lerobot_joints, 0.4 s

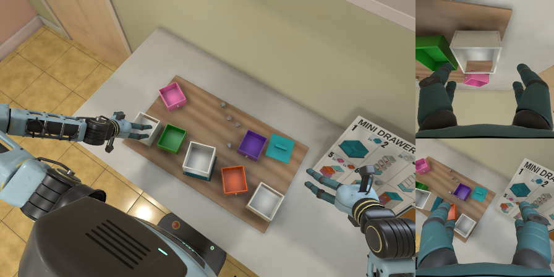R joints 3 64 19 132 79 -83 95, 450 -294 1189, 56 33 -76, 50 -87 0, 112, tips 19 -66 131, 19 66 131, -19 66 131, -19 -66 131. L joints 5 103 -52 136 18 -37 -3, 365 362 955, 53 4 -85, -7 100 1, 109, tips 18 63 131, 19 -62 131, -19 -63 131, -19 62 131. Torso joints 819. Base. Camera 158 -89 1855, 31 19 -93, 51 -86 0
{"right_j1.pos": 2.8, "right_j2.pos": 63.7, "right_j3.pos": 19.1, "right_j4.pos": 131.8, "right_j5.pos": 79.1, "right_j6.pos": -83.3, "right_j7.pos": 94.8, "right_grip.pos": 100, "right_thumb_x.pos": 18.6, "right_thumb_y.pos": -65.9, "right_thumb_z.pos": 131.1, "right_index_x.pos": 18.6, "right_index_y.pos": 65.8, "right_index_z.pos": 131.2, "right_middle_x.pos": -18.6, "right_middle_y.pos": 65.8, "right_middle_z.pos": 131.2, "right_ring_x.pos": -18.6, "right_ring_y.pos": -65.8, "right_ring_z.pos": 131.2, "left_j1.pos": 5.1, "left_j2.pos": 103.3, "left_j3.pos": -51.6, "left_j4.pos": 135.7, "left_j5.pos": 18.0, "left_j6.pos": -37.3, "left_j7.pos": -3.4, "left_grip.pos": 97, "left_thumb_x.pos": 18.3, "left_thumb_y.pos": 62.6, "left_thumb_z.pos": 131.3, "left_index_x.pos": 18.6, "left_index_y.pos": -62.4, "left_index_z.pos": 131.3, "left_middle_x.pos": -18.6, "left_middle_y.pos": -62.6, "left_middle_z.pos": 131.4, "left_ring_x.pos": -18.6, "left_ring_y.pos": 62.3, "left_ring_z.pos": 131.5, "t1.pos": 818.5, "forward.pos": 0.0, "left.pos": 0.0, "turn_left.pos": 0.0}

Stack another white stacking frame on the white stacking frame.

{"right_j1.pos": 3.4, "right_j2.pos": 64.1, "right_j3.pos": 18.3, "right_j4.pos": 132.1, "right_j5.pos": 79.1, "right_j6.pos": -83.1, "right_j7.pos": 95.4, "right_grip.pos": 100, "right_thumb_x.pos": 18.6, "right_thumb_y.pos": -65.8, "right_thumb_z.pos": 131.2, "right_index_x.pos": 18.6, "right_index_y.pos": 65.7, "right_index_z.pos": 131.2, "right_middle_x.pos": -18.6, "right_middle_y.pos": 65.7, "right_middle_z.pos": 131.2, "right_ring_x.pos": -18.6, "right_ring_y.pos": -65.7, "right_ring_z.pos": 131.2, "left_j1.pos": 5.0, "left_j2.pos": 103.5, "left_j3.pos": -51.9, "left_j4.pos": 135.2, "left_j5.pos": 17.8, "left_j6.pos": -36.7, "left_j7.pos": -3.2, "left_grip.pos": 98, "left_thumb_x.pos": 18.3, "left_thumb_y.pos": 62.8, "left_thumb_z.pos": 131.4, "left_index_x.pos": 18.6, "left_index_y.pos": -62.8, "left_index_z.pos": 131.2, "left_middle_x.pos": -18.6, "left_middle_y.pos": -63.0, "left_middle_z.pos": 131.3, "left_ring_x.pos": -18.6, "left_ring_y.pos": 62.3, "left_ring_z.pos": 131.5, "t1.pos": 818.5, "forward.pos": -2.0, "left.pos": -20.6, "turn_left.pos": 0.1}
